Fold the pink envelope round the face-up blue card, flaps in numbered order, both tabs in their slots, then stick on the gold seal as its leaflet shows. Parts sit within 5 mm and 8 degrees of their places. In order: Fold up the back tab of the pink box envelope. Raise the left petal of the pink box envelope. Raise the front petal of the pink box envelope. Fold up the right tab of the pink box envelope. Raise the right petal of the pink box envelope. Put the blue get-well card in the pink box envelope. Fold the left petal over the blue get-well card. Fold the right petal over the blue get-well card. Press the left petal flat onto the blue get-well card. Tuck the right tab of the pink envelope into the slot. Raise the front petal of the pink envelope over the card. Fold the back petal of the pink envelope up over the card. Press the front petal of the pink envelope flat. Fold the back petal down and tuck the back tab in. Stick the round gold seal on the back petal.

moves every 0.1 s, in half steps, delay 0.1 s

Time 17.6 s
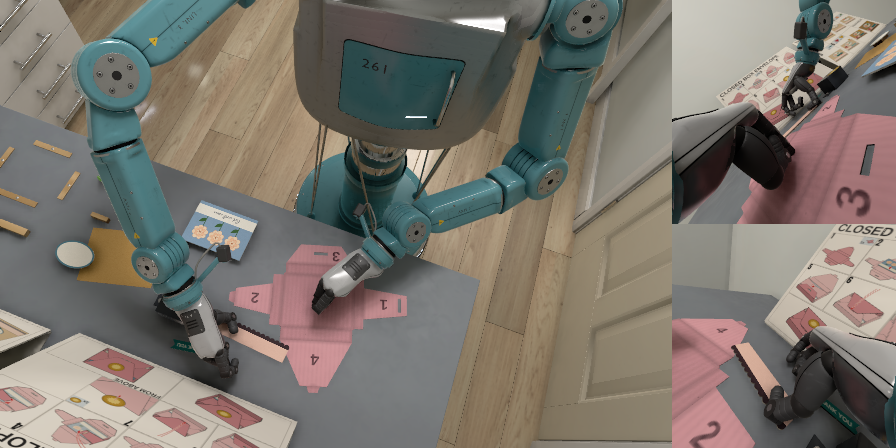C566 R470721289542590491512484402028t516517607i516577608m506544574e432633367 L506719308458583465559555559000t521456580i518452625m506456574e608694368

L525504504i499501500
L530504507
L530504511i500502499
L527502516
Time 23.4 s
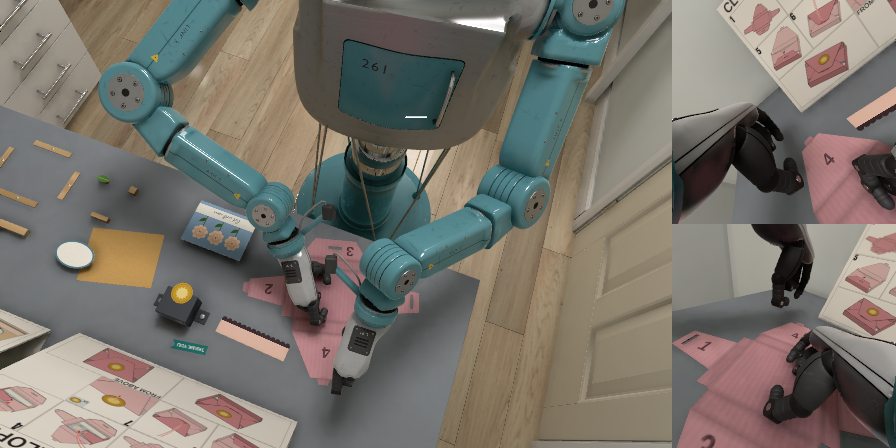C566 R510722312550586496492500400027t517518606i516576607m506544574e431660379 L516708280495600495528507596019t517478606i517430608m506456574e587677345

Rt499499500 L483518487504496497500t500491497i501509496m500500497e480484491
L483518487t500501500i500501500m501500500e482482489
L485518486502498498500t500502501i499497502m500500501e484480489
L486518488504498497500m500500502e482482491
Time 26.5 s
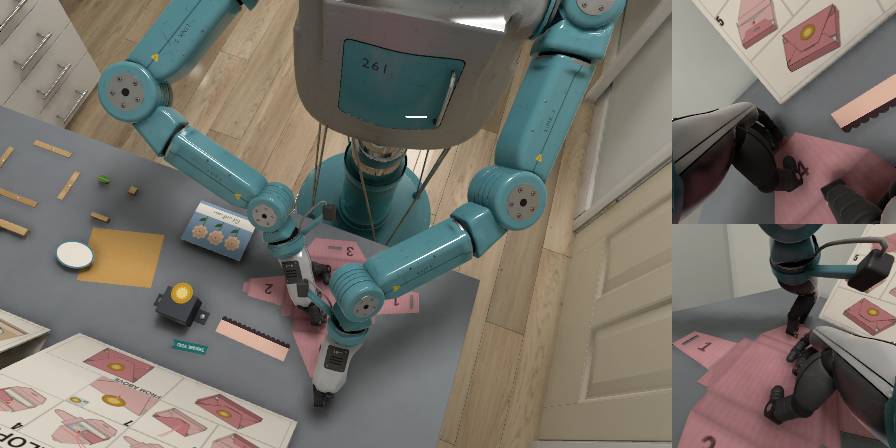C566 R510722312550586496492500400027t516518607i516577608m506544574e431659379 L510723278500600501522499597018t517475606i517428608m506457574e578664338

L501496504t500495499i501506498m500500497e505494493
L501496506t500494498i501508497
L500498510t500495499i501509497m500500497
Ri499502501 L498500514t500497499m500500497
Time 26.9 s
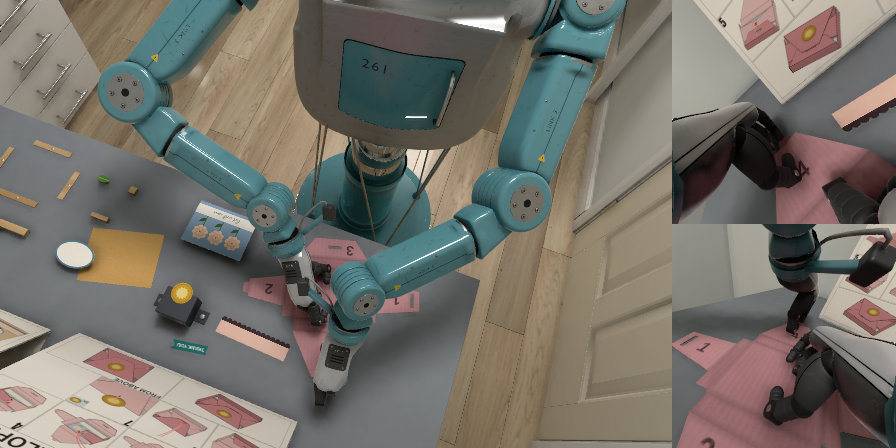C566 R510722312550586496492500400028t516517607i516576608m506544574e431659379 L510722278500600501522499598013t517470605i517428608m506457572e580663337

L499502516m500500497
Rt499500500 L499504516i501508497m500500497
L499508518t500507502i501503499m500500505
Rt498501499 L499508518i501504499
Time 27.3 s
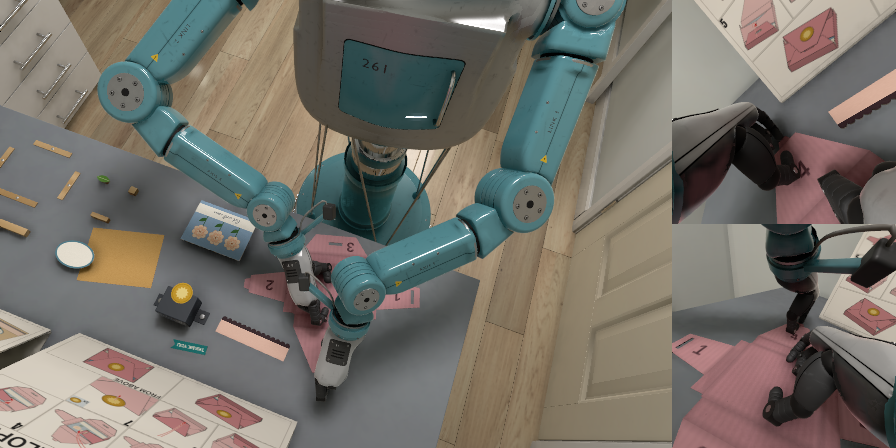C566 R511722312550586496492500400029t516516607i516576608m506544574e431659379 L511722280500600501522499598011t517468605i517428608m506456568e581664337

Rt498502499 L498508514
Lt500505502i501507498
Li501509497
L497504507t499505502i501510496
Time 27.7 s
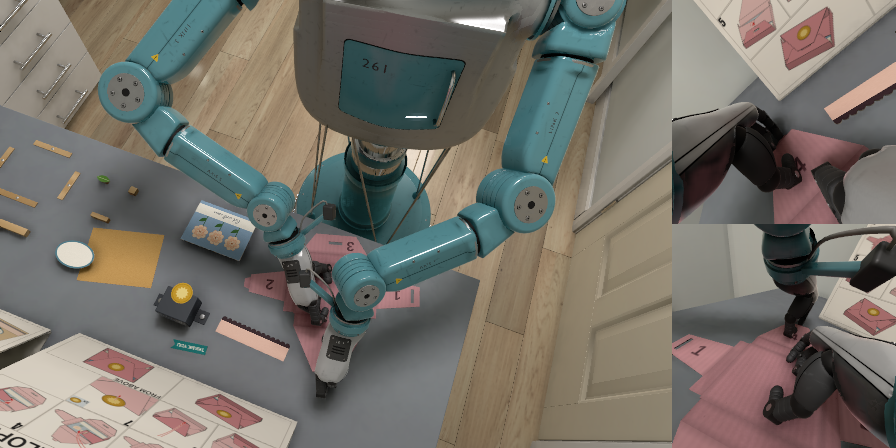C566 R511722312550586496492500400027t516517606i516576607m506544574e431659379 L511722282500600501522499598017t517473605i516426610m506456574e582665337

L497500505t499505502i501511496
L496494501t500505503
L495488497i502511495
L497484492t500504502
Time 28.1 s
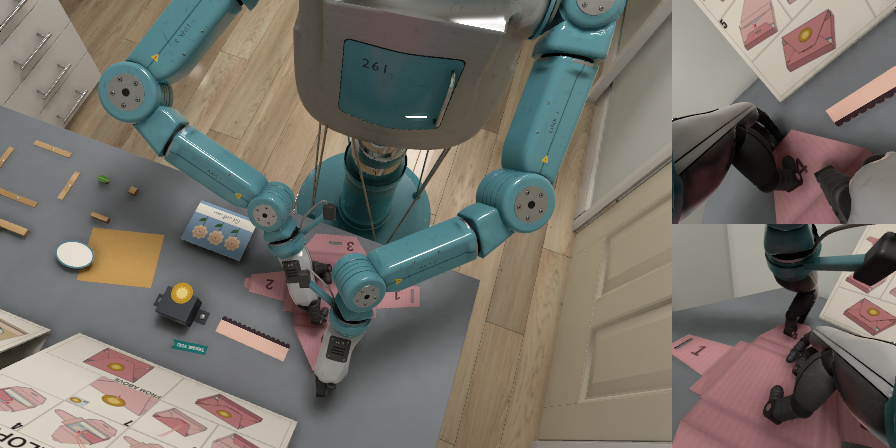C566 R511722312550586496492500400027t516517606i516576607m506544574e431659379 L511721281500600502522498598018t517475606i517429609m506456574e582665337

L496490487498504500500t500503502i502509495
Rt498501500i499503501 L492498479
L490502475498506500500t499499501i501505496
L492502475496506501500i500502498e487484494
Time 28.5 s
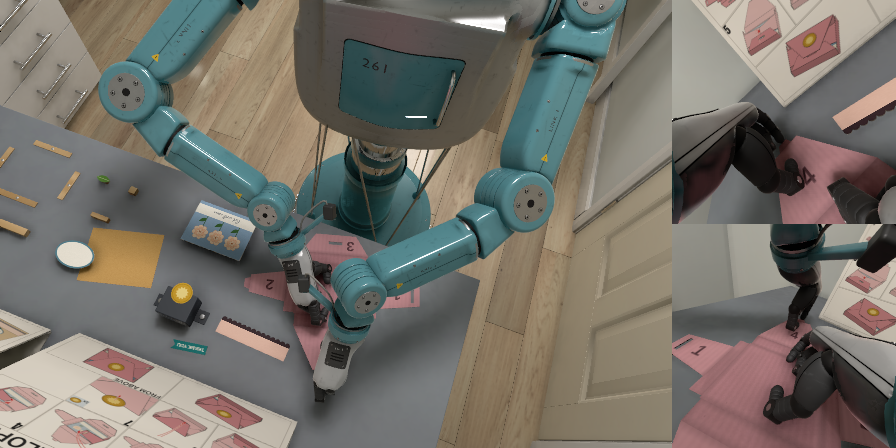C566 R511722312550586496492500400027t516518606i516576607m506544574e431659379 L510719278500600501524499597017t517479608i518437605m506456574e580663336

Lt500497499i499496502
L499500492i499494504
Rt498500500 Lt500498499i499494503
L500500498t500499499
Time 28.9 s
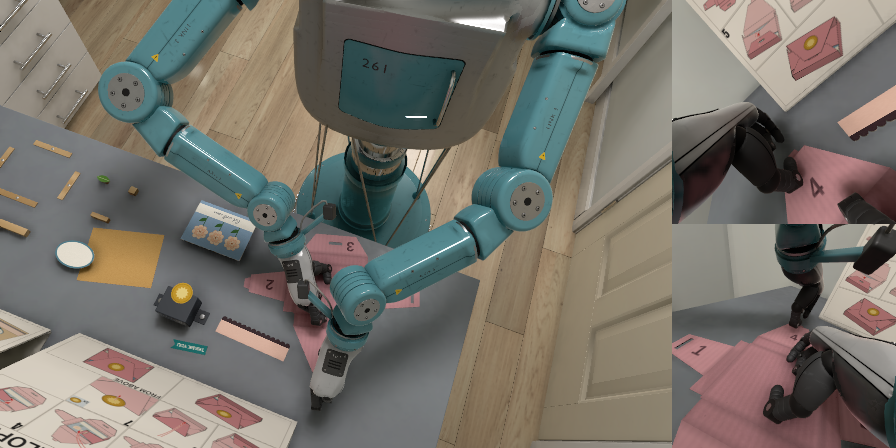C566 R511722312550586496492500400027t516518606i516577607m506544574e431659379 L509719275500600500526500597016t517476607i518433607m506456574e579661336

hold
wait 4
Rt497499500 L500504498
hold
L498502500
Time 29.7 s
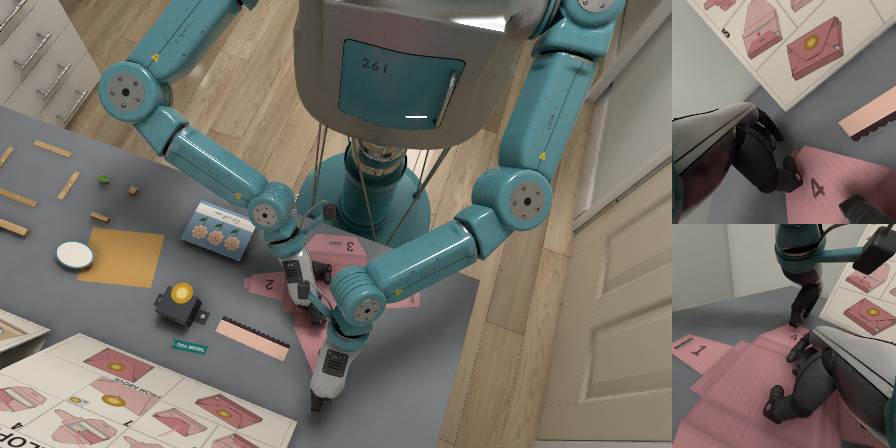C566 R511722312550586496492500400027t516518606i516576607m506544574e431659379 L509720275500600500526500597017t517476606i517431607m506456574e578661336

hold
hold
hold
Ri499502502
hold
Rt498500500
Rt498500500i499502501
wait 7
Rt499500500
hold
hold
hold
hold
hold
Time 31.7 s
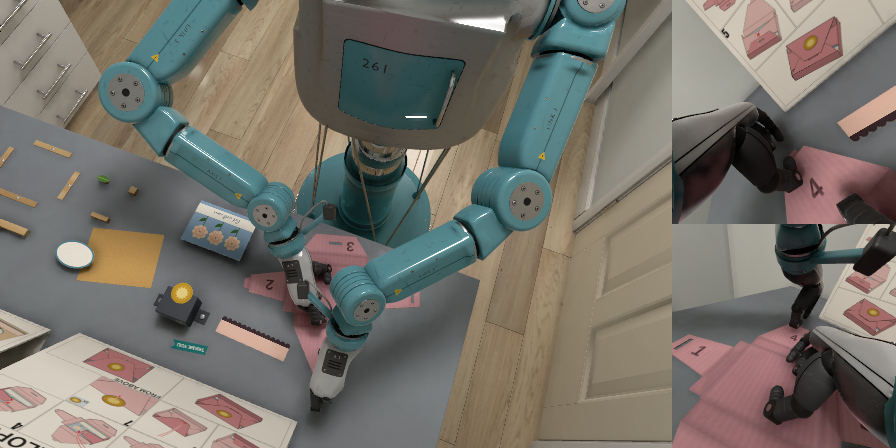C566 R511722312550586496492500400028t516518606i516577607m506544574e431659379 L509719275500600500526500597017t517476606i517431607m506456574e578661336

hold
hold
hold
hold
hold
hold
hold
hold
hold
hold
Ri500502500
hold
hold
Ri499501501
hold
hold
hold
hold
hold
hold
hold
Rt498501500
hold
hold
Ri499500501
Rt498500500
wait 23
Ri500500501
hold
hold
hold
Ri499500501
hold
hold
hold
hold
Rt497500500
hold
hold
hold
hold
hold
hold
hold
hold
Rt498501500
Ri500501500
hold
hold
hold
hold
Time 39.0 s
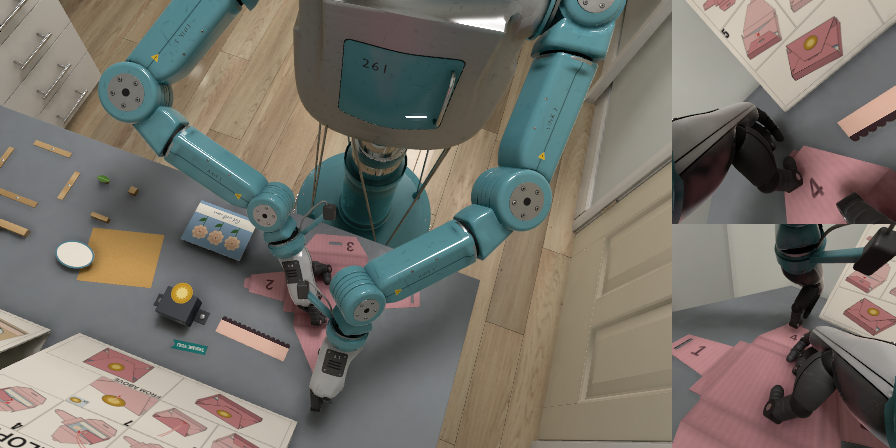C566 R511722312550586496492500400027t516518606i516576608m506544574e431659379 L509720275500600500526500597017t517476606i517431607m506456574e578661336

Ri499500501
hold
hold
hold
Rt497500500
hold
hold
Rt498500500
hold
hold
hold
hold
hold
Rt498499500
hold
hold
hold
hold
hold
Rt498500500
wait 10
Ri499501500
hold
hold
hold
hold
hold
hold
Ri499501501
hold
hold
hold
hold
hold
Rt499499501
hold
hold
hold
hold
Rt498499500
hold
hold
hold
hold
hold
R496512503 L505508505502494500500e504498497
R496514503 L510516510504490499500e507496495
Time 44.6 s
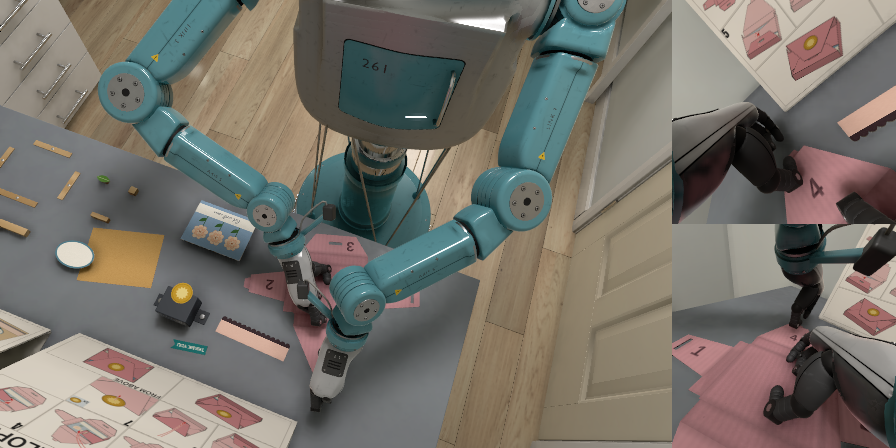C566 R511722312550586496492500400027t516517606i516576607m506544574e431659379 L509720275500600500526500597017t517476606i517431607m506456574e578661336

R496516503 L510518510e506500497
R496518503 L505514505502498500500
L501512504
L499510504
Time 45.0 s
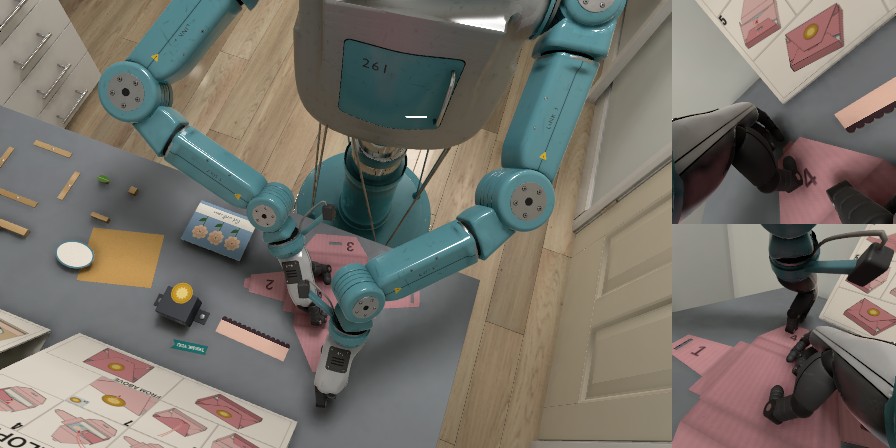C566 R511722312550586496492500400027t516518606i516576607m506544574e431659379 L511722277500600501521499598017t517476606i517431607m506456574e579661335

L499506506
L502506510
L502506510
L501506508
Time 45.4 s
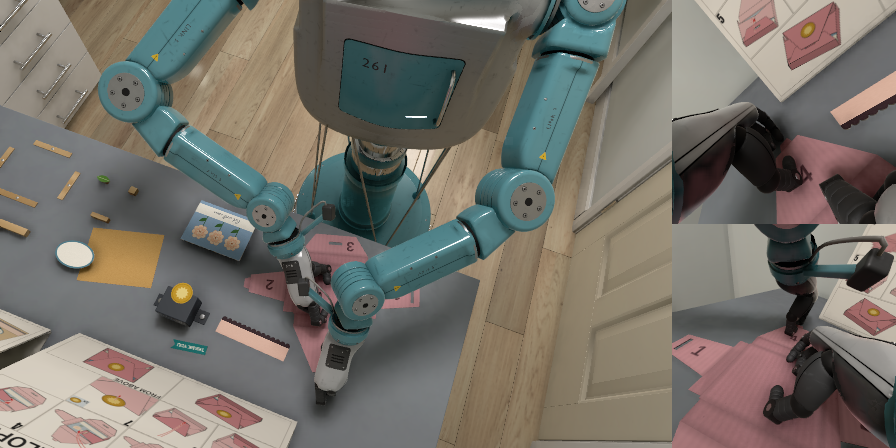C566 R511722312550586496492500400027t516518606i516576607m506544574e431659379 L511723279500600501521499598016t517475606i517431607m506456574e580662336

L501506506t500501501
hold
Li500502501
L500506502
hold
Lt500502501
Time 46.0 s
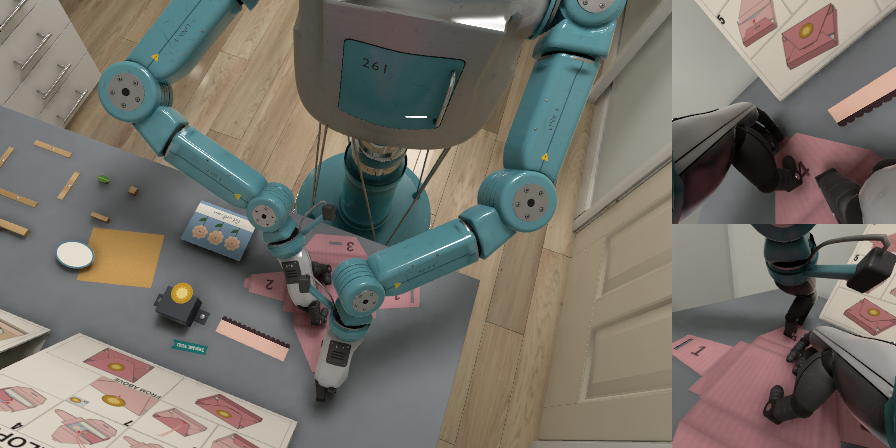C566 R511722312550586496492500400027t516518606i516576607m506544574e431659379 L511723280500600501521499598017t517475606i517430608m506456574e581662336

Li500503500
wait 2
L501506504
L501502504
L501500504
L501498504t501500500i501504499
L501498504
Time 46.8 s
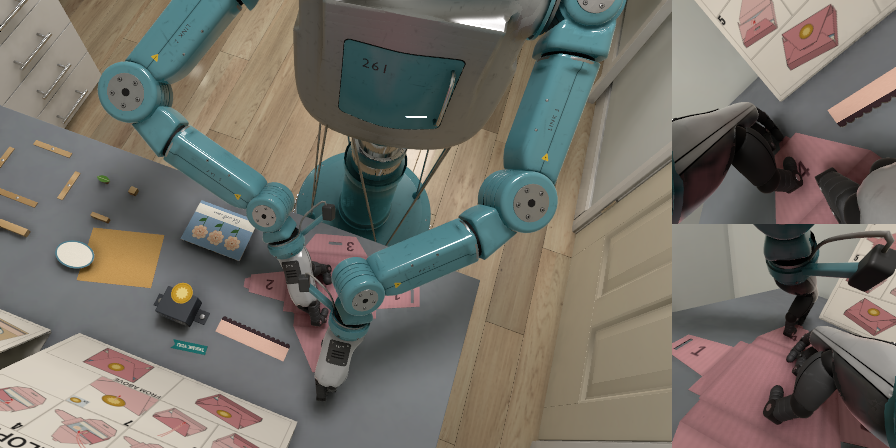C566 R511722312550586496492500400027t516517606i516576607m506544574e431659379 L511723280500600501521499598018t517476607i517429609m506456574e581662335

L499496506i501505498
Li500506497
hold
hold
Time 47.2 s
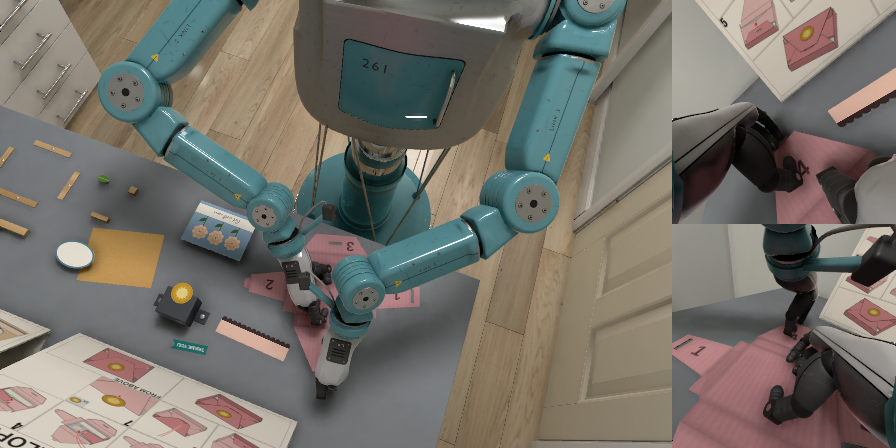C566 R511722312550586496492500400027t516517606i516576607m506544574e431659379 L511722280500600501521499598018t517475606i517429609m506456574e582662335

Lt500500501i501507497
Li501507496
Ri499502501
Li501508496
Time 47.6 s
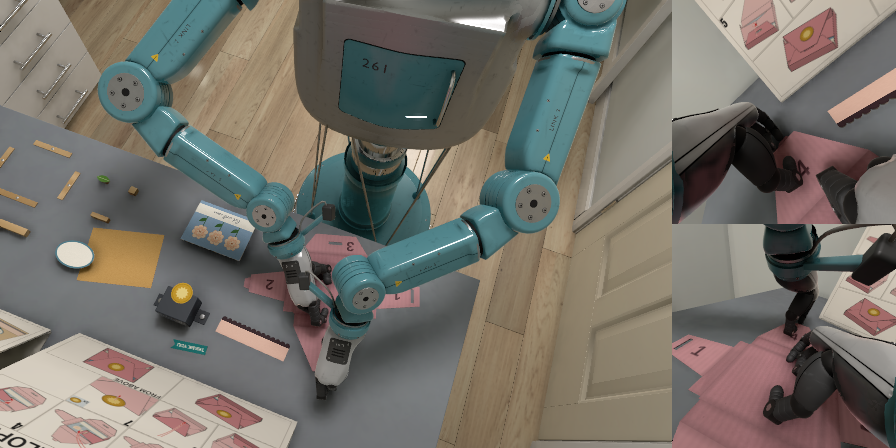C566 R511722312550586496492500400027t516517606i516576607m506544574e431659379 L511721280500600502522498598018t517475606i517429609m506456574e582662335

Li501508496
Lt500499500i501505497
L500504502496500501500t500497499i501506497m500500498
L500506500492500501500t500496499m500500497
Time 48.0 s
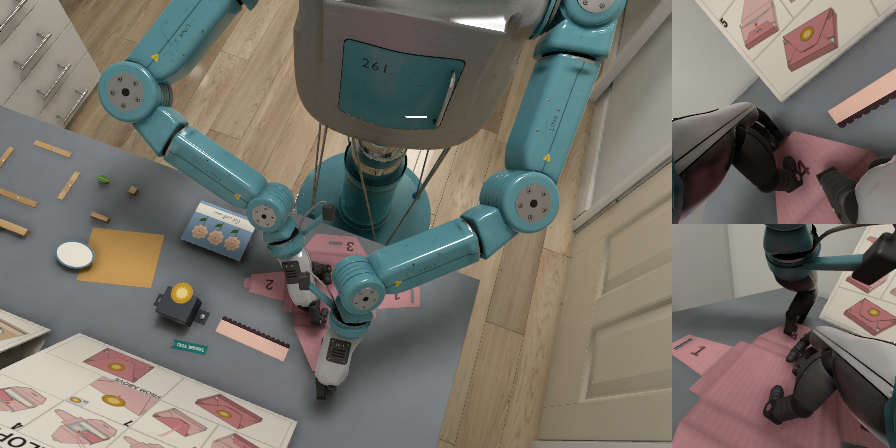C566 R511722312550586496492500400027t516517606i516576607m506544574e431659379 L511721280500600502521498598018t517475606i517429608m506456574e582662335

L500506500488500502500t500495499i501507497m500500497
L500506500486500502500i501508497m500500497
L500506502484500503500i501507497m500500497
L499506506484500503500t500499500m500500497
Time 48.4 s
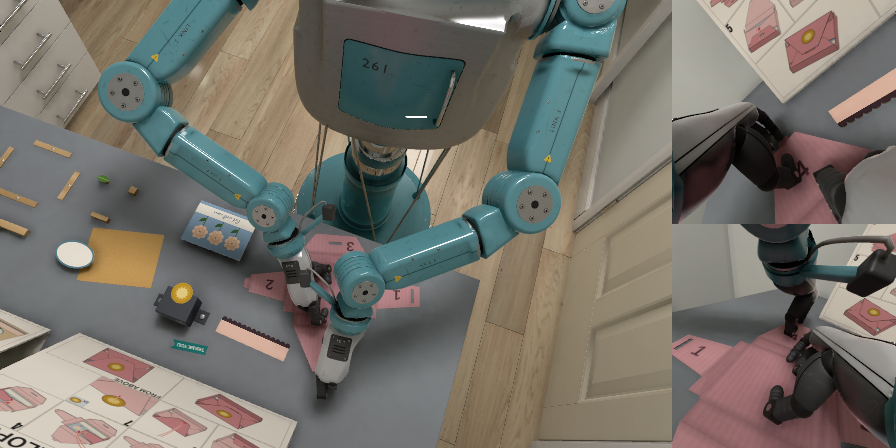C566 R511722312550586496492500400027t516517606i516576607m506544574e431659379 L511722280499600494521506598014t517471605i517429608m506456570e583663336

L499506508489500504500t500501500i501505498m500500497
Lt500502501m500500497
Lt500505501i500501500m500500506
Ri499503502 Lm500501507
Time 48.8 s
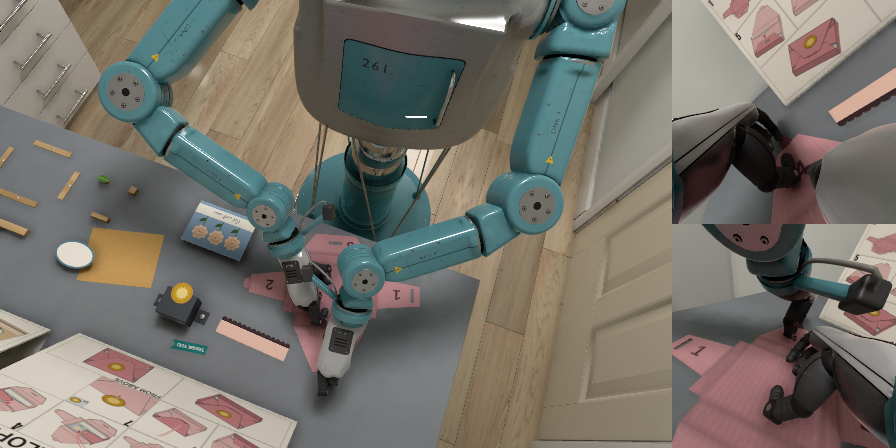C566 R511722312550586496492500400027t516517606i516576607m506544574e431659379 L511722280497599486521514597013t517471605i517430607m506456566e586665336

Lt500503501i500501501m500500506
hold
Li500503500m500499501
Li500504499
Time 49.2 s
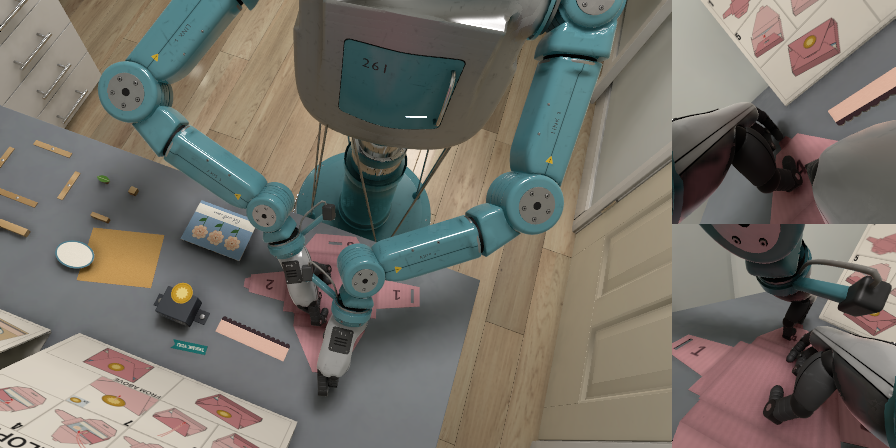C566 R511722312550586496492500400027t516517606i516576608m506544574e431659379 L511722280497599486521514597017t517475606i517428609m506457573e586666336

Li501505499
Li501505498
L499504504506500497500i501505498
L499502506511500496500i501506498
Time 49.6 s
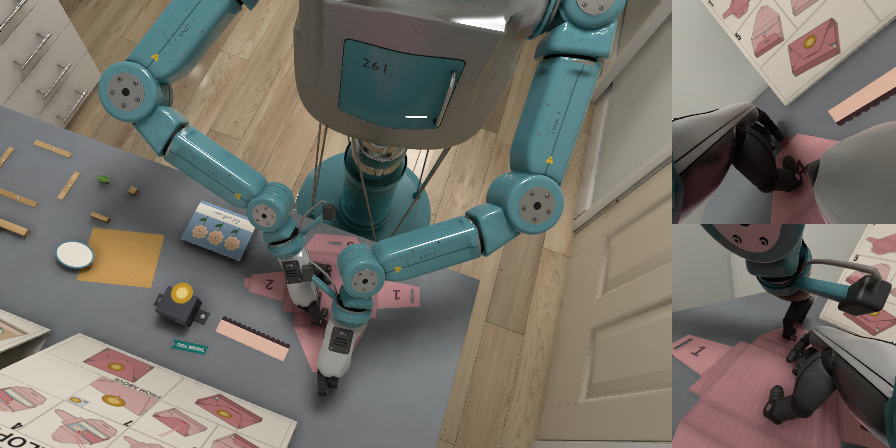C566 R511722312550586496492500400027t516517606i516576608m506544574e431659379 L511722280497599486521514597018t517475606i517429609m506456574e586665336

L499502508514500498500i501506498
Ri499503501 L500504512512502498500i501507498
L500506514512502498500i501507498
L500508514512500498500i501506499
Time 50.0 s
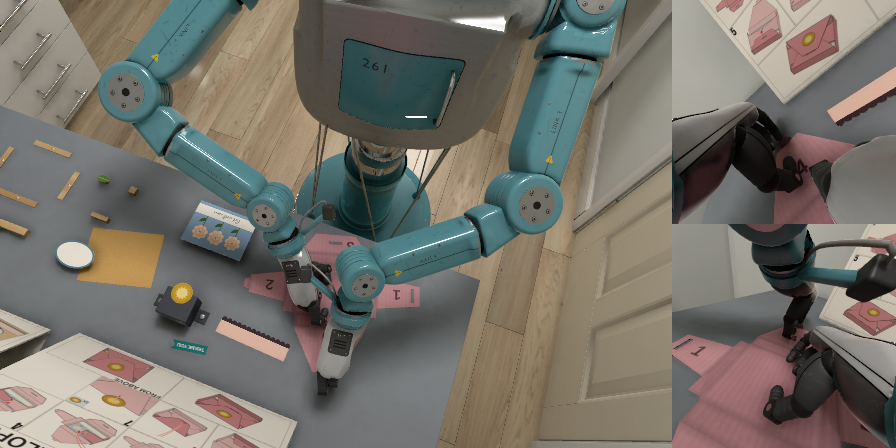C566 R511722312550586496492500400027t516517606i516576608m506544574e431659379 L511721281498600493521507598017t517476606i517430607m506456574e585664336

L500508510509500496500
L499506508509500496500i500501500
L499504506i500499500
Rt498499500 L500504502i499498501
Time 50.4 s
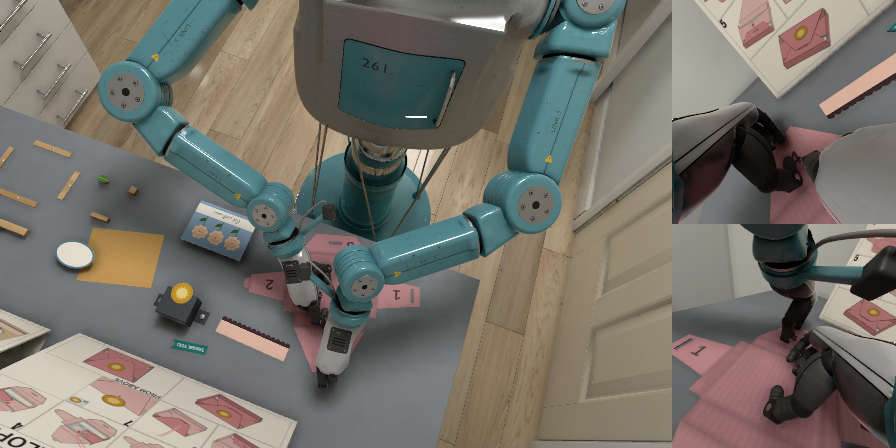C566 R511722312550586496492500400027t516518606i516576607m506544574e431659379 L511723285500600501521499598015t517475606i518435606m506456574e584664336

L500504500i499498501
L500502498i499497501
L501496494
L501490492i499496502
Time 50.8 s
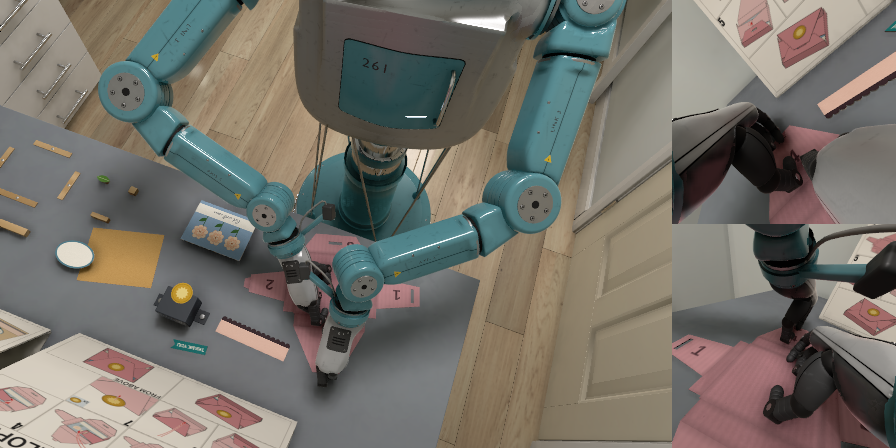C566 R511722312550586496492500400027t516518606i516576607m506544574e431659379 L511723285500600501521499598016t517475606i517433607m506456574e584664336

L498484490e501486492
L498482488t500497500i500502501e498484490
L497490480500502500500t500498499i500502499
L495498474498504500500t501493498i502508497m500500498
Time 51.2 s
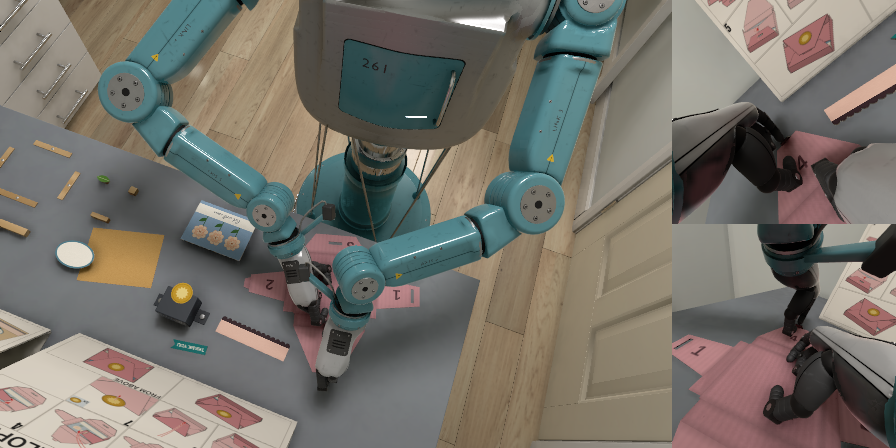C566 R511722312550586496492500400027t516518606i516576607m506544574e431659379 L511719283501600501521499598015t517474606i517432608m506456574e584662335

L493502473498506500500t500498500i500501499m500501500
L495502474498504500500t501496499i501505498m500500499
L497502482498502500500t500502501i499499501m500500501
Lt500500499i500502500
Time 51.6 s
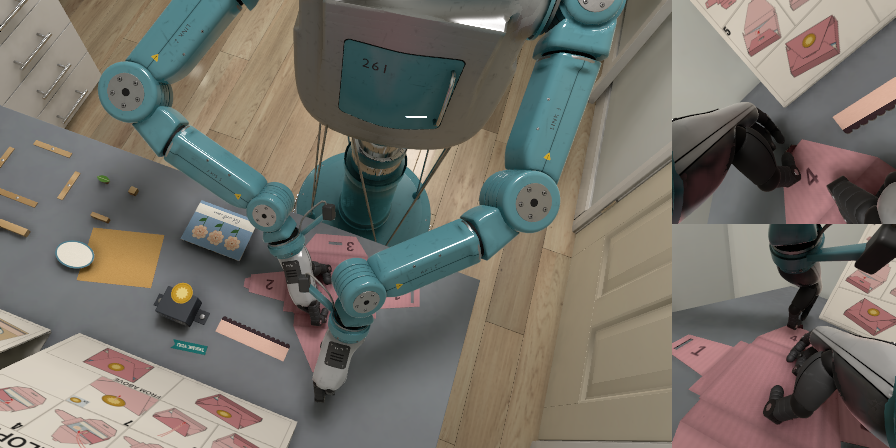C566 R511722312550586496492500400027t516518606i516576607m506544574e431659379 L510719278500600500524500597008t518470605i518437606m506456573e581660334

Lt500501501i500498502
Li500499501
hold
Rt499499500
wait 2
L500508498
Ri499502502 L500514498
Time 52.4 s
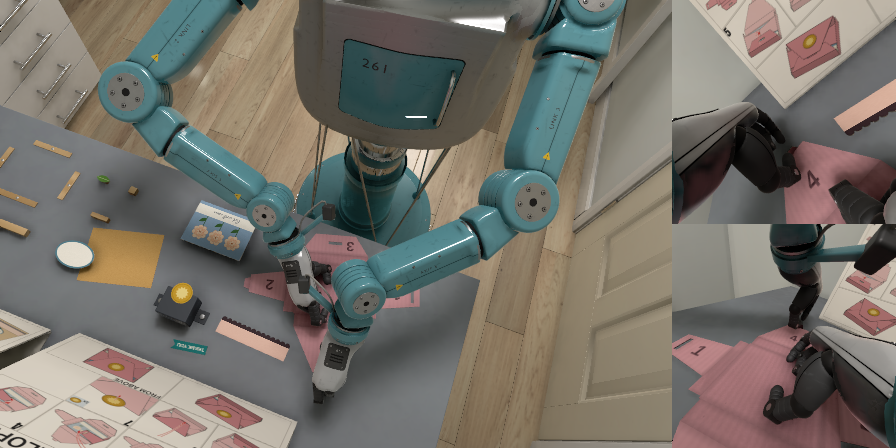C566 R511722312550586496492500400027t516518606i516576607m506544574e431659379 L510719278500600500524500597010t518471606i518435608m506456574e581660334

L500518500
L498516500t500497500i500503500
Rt499499500i499503502 L500510498t500495500i500505500
L500506498i500505500
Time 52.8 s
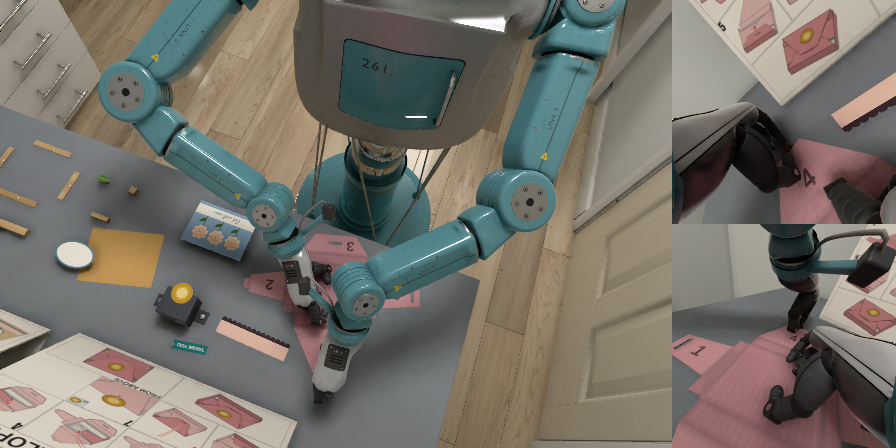C566 R511722312550586495492499400027t516517606i516576608m506544574e431659379 L510722278500600500524500597009t518470606i518436608m506456574e580661335

Lt500497500i501505500
Li501505500
Lt500498500i501505500
Lt500498500i500505500
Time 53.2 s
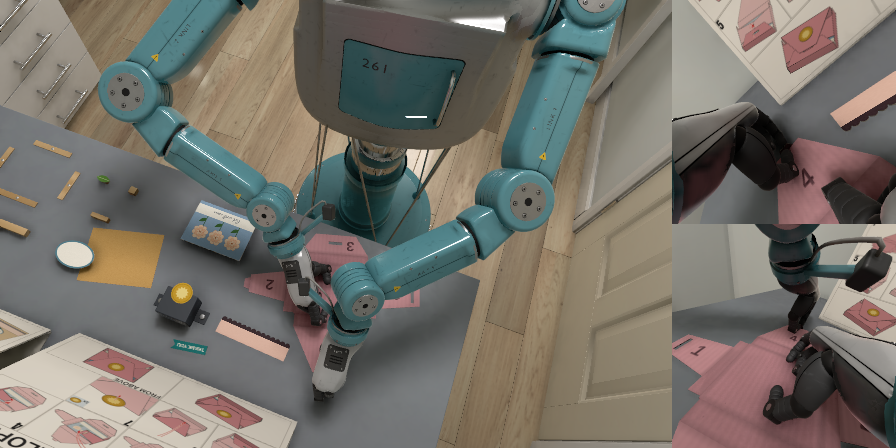C566 R510722312550586495492499400027t517517606i516576608m506544574e431659379 L510723278500600500524500597001t518466607i519442608m506456574e580661335

Lt500497500i500505500
Lt500497500
Lt500497500
Lt500500499i500501499
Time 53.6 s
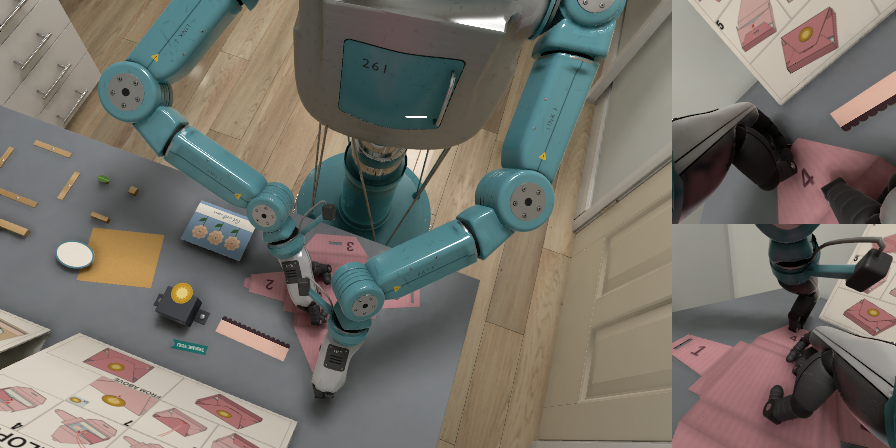C566 R510722312550586495492499400027t517517606i516576608m506544574e431659379 L510723278500600500524500597000t518463607i519448609m507456574e580661335

Lt500497497i501505496m500500499
Lt501493495i502509494m500500497
Lt501490494i502511493
L500498500498500500500t501491495i502510494m500500497
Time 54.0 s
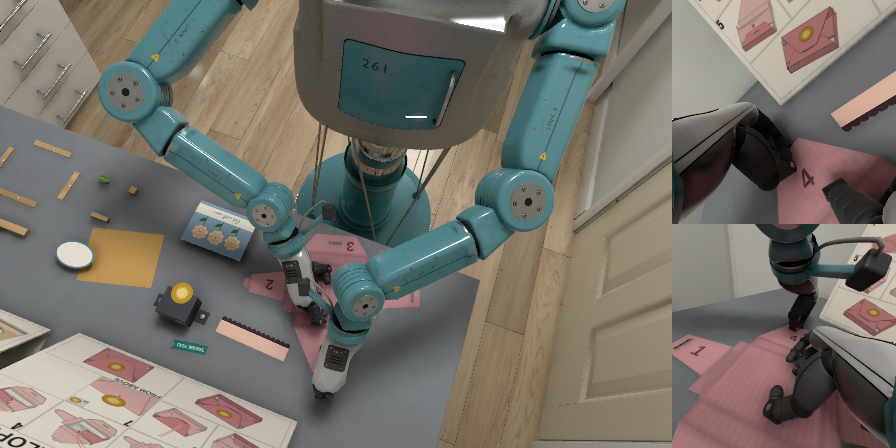C566 R510722312550586495492499400027t517517606i516576608m506544574e431659379 L510723277500600500524500597000t518462605i519448607m507456573e580661335

L500484502486502502500m500500497
Ri498504502 L499468508470502503500m500500497
L501454518452500502500m500500497
Ri498504501 L501448528440500503500m500500497e541518503
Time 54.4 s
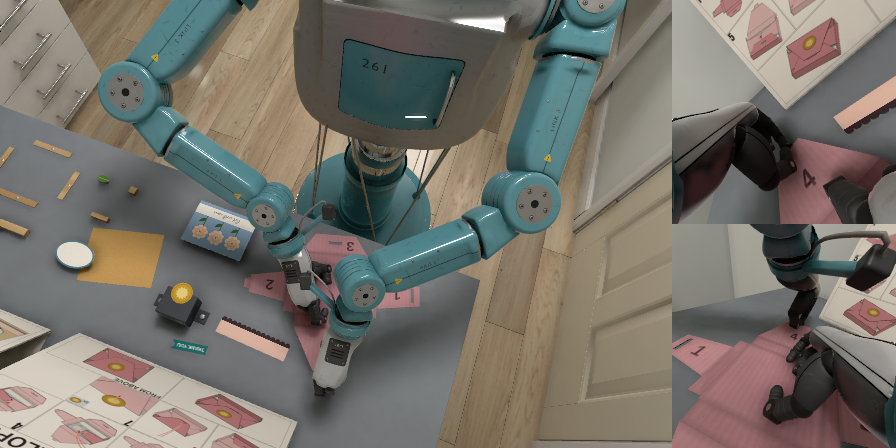C566 R510722312550586495492499400027t517517606i516576608m506544574e431659379 L510719277499599489525511596000t518462606i519448608m507456569e584662335

L503450540432500506500e534522508
L503462542436502505500m500500497
L500500512474502503500
L496538476514500498500t500494497i501508495
